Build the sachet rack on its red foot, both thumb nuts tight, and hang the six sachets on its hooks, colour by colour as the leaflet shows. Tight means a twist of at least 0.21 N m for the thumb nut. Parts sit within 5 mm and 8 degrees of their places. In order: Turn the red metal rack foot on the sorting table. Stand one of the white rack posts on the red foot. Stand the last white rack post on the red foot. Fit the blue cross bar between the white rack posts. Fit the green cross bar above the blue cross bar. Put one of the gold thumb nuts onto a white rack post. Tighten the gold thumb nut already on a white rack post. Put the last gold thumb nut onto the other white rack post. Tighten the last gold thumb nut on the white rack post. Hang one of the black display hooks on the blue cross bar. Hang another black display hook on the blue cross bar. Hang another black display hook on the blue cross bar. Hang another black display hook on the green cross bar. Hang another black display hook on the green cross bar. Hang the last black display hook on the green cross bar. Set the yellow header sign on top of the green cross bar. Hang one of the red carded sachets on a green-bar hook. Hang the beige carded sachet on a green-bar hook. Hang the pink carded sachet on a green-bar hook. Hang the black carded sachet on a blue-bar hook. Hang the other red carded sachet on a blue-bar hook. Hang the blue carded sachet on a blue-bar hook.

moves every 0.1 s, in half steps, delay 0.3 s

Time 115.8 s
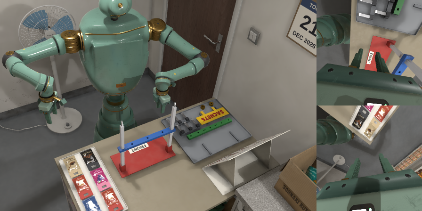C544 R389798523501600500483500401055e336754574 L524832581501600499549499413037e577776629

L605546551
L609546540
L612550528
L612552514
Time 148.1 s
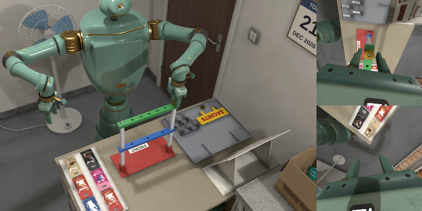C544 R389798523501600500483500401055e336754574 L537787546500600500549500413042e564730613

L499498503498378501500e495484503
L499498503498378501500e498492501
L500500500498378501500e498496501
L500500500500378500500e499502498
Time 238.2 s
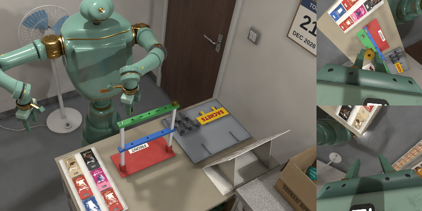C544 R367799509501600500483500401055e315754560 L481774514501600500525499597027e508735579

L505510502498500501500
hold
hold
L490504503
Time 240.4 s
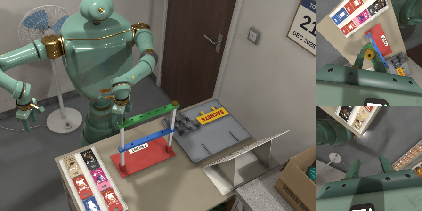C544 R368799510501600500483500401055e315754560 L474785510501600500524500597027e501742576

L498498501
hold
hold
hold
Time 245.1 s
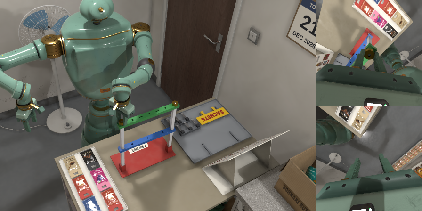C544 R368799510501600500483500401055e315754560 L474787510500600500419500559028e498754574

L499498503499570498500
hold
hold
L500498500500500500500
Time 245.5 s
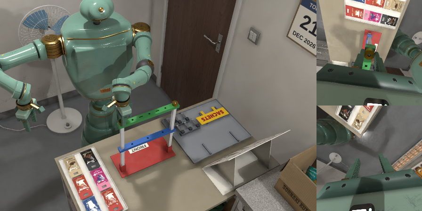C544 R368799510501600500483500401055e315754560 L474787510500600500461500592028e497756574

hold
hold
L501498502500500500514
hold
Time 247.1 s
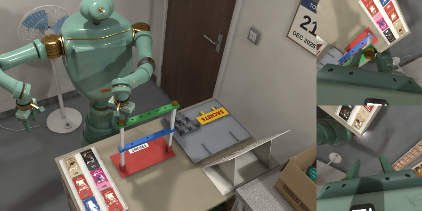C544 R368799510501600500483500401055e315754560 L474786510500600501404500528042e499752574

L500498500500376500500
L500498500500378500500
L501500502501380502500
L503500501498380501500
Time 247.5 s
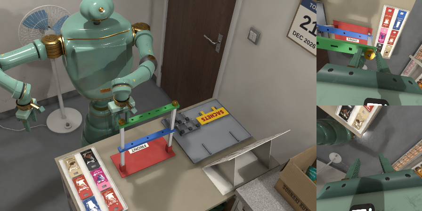C544 R368798510501600500483500401055e315754560 L474786510500600500417500444042e501749575

L501498502500378500500e506476504
L499498503500378500500
L498498501500378500500
L500498500499380503500
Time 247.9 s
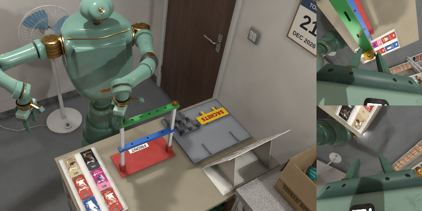C544 R368799510501600500483500401055e315754560 L474787510500600500491500400042e502745575

L501498502499378503500
L501498502500378500500
L501498502500378500500e493476504
L498498501500378500500
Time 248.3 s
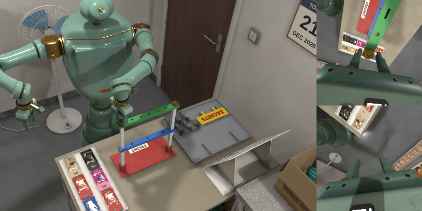C544 R367799510501600500483500401055e315754560 L474786510500600500572500430042e502741576

L501498502498378501500e500494500
L501498502498380501500
L503500501499378503500e504506498
L500498500499378503500
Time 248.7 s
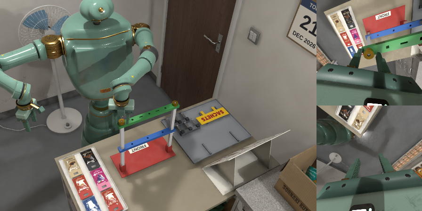C544 R368799510501600500483500401055e315754560 L474786510501600500600499501042e501736577

L499500503500386500496e496502497
L499500503500428500500
L500500500500474500496
hold
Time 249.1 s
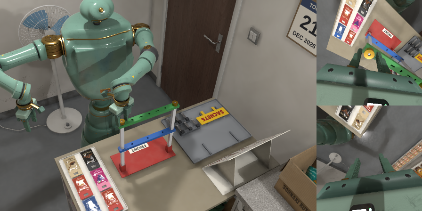C544 R368798510501600500483500401055e315754560 L474786510500600500554500584042e501736577

L500498500500500500496
hold
L499500503500500500496
hold
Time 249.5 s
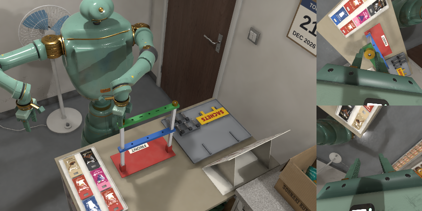C544 R368799510501600500483500401055e315754560 L474786510501600500524500597033e500737577

L501500502500508500500
L500500500500546500500
L500500500500590500506
L499500503500612500500
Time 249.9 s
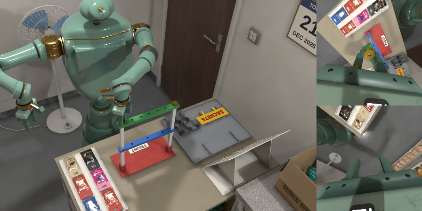C544 R368798510501600500483500401055e315754560 L474786510501600500524500597029e501736577

L499500503500614500500
L501500502500614500500
L500500500502614499500
L500500500502616499500
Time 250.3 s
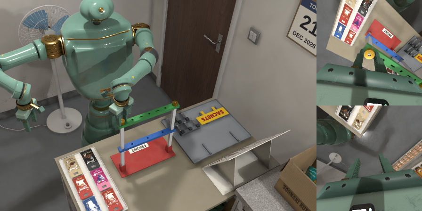C544 R368799510501600500483500401055e315754560 L474786510500600500570500571029e502739576

L499500503500616500500
L499500503499616498500
L501500502499616498500
L501500502500614500500
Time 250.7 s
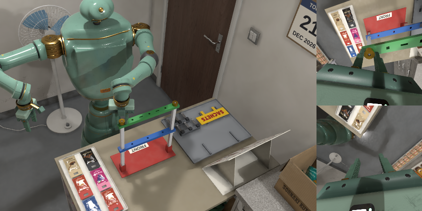C544 R368799510501600500483500401055e315754560 L474786510500600500600500496029e502743575

L501500502500616500500
L500500500499614498500
L500500500499614498500
L501500502499614498500
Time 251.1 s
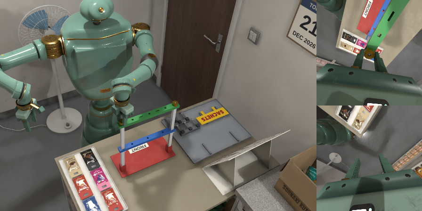C544 R368799510501600500483500401055e315754560 L474786510499600500563500422029e502748575

L501500502499616498500
L500500500500616500500
L500500500500616500500
L500500500500618500500e498500501
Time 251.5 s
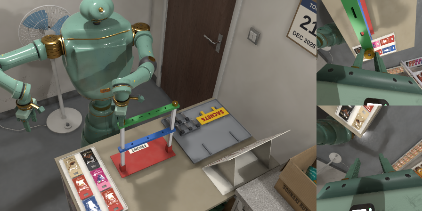C544 R368799510501600500483500401055e315754560 L474787510499600500485500401029e500751574

L498500501499614498500
L501500502500614500500e503498501
L501500502500616500500e502498499
L500500500500616500500
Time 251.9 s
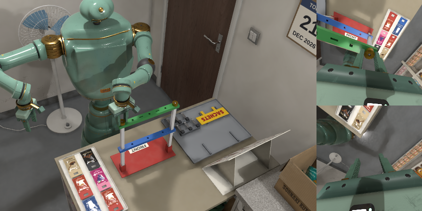C544 R368799510501600500483500401055e315754560 L474787510500600500416500446029e498753574

L500500500500616500500e498502501
L498500501500616500500
L501500502500606500500
L498500501500570500500
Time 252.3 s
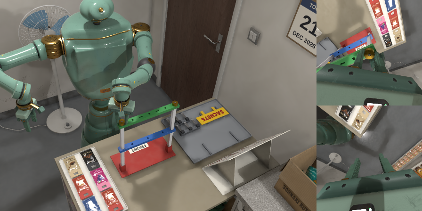C544 R368798510501600500483500401055e315754560 L474787510500600501403500526029e498753574

L500500500500526500506
L501500502500504500506
hold
L501500502500500500506
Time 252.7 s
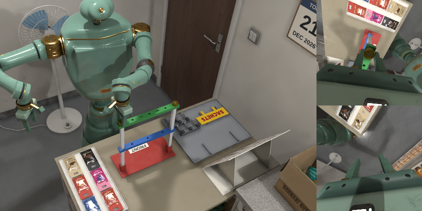C544 R368799510501600500483500401055e315754560 L474787510500600501444500583029e497755574

hold
L500500500500500500506
hold
hold
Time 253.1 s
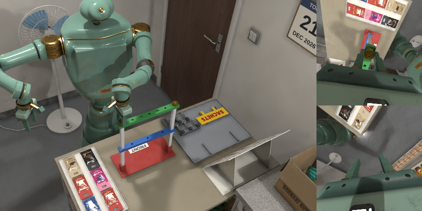C544 R368798510501600500483500401055e315754560 L474787510500600501446500584028e497755574

hold
hold
L501500502500500500514
hold
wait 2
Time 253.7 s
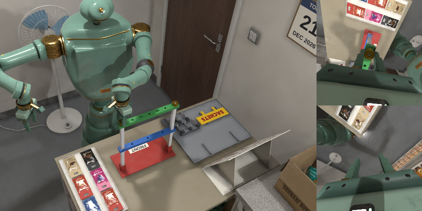C544 R368798510501600500483500401055e315754560 L474787510500600501446499584028e497755574

L498498501500472500500
L498498501500426500500
L501498502500392500500
L503500501500380500500
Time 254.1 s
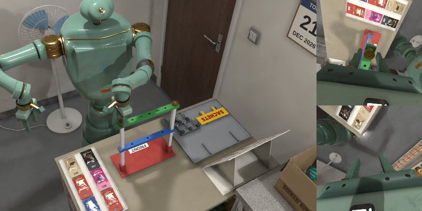C544 R368799510501600500483500401055e315754560 L474787510500600501446499584042e497755574

L500498500500378500500
L500498500500378500500
L501498502499378498500
L501500502500378500500
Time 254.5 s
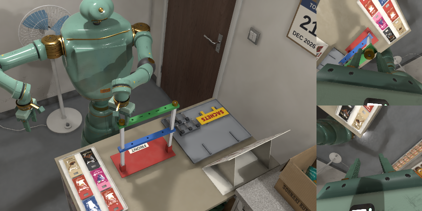C544 R368799510501600500483500401055e315754560 L474787510500600501405500532042e499752574

L501498502498380501500
L501498502498378501500
L501498502500376500500e506472504
L500498500501378502500
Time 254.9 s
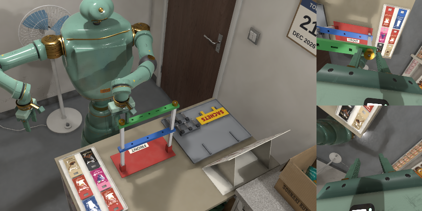C544 R368799510501600500483500401055e315754560 L474787510500600500416500446042e500749575

L500498500500380500500
L498498501500380500500
L499500503500380500500
L501498502498378501500
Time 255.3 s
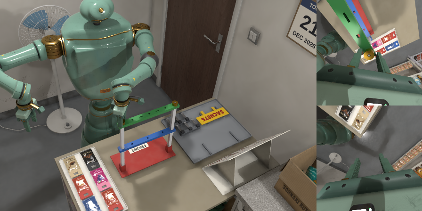C544 R368799510501600500483500401055e315754560 L474787510500600500478500403042e502744576

L501500502498380501500
L501498502499378503500
L500498500501378502500
L500498500501378502500
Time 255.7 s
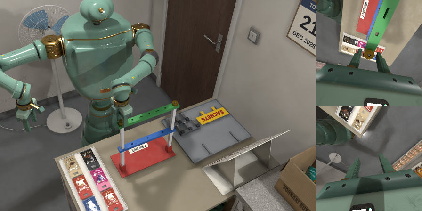C544 R368799510501600500483500401055e315754560 L474787510501600499569499428042e502740576

L498500501500378500500e495492503
L501498502500378500500
L501498502498378501500e501500497
L501500502498378501500e506506499
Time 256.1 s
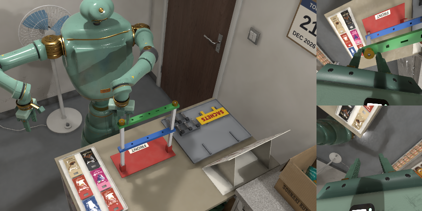C544 R368799510501600500483500401055e315754560 L474787510500600500600500508042e501737577

L501500502500378500500
L501498502500378500500
L498498501498404501496
L499500503498452501500
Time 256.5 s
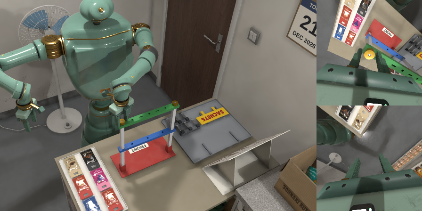C544 R368798510501600500483500401055e315754560 L474787510500600500557500582042e501737577

L503498501500488500496
hold
L500500500500502500496
hold
